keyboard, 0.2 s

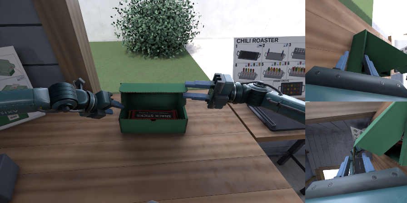R 113 260 396, -99 -1 11, 1 99 14, 36. L -144 370 432, 43 69 58, 85 -52 -1, 45. Base. Camera 449, 0 61 79, 100 0 0

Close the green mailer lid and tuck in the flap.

R> d15 r1 s3 k1 L> x1
